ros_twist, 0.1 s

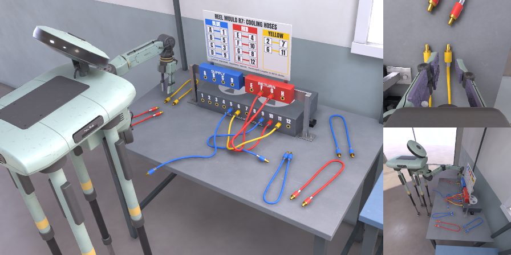R 761 204 76, -21 -1 -98, -6 100 0, 30. Base. Camera -596 -1094 1210, 61 52 -60, 59 -80 -11

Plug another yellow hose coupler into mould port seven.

twist: {linear: {x: 0.010, y: 0.001, z: -0.041}, angular: {x: -0.04, y: 0.00, z: 0.04}}
gripper: {position: 0.030}
cmd_vel: {linear: {x: 0.000, y: 0.000}, angular: {z: 0.00}}
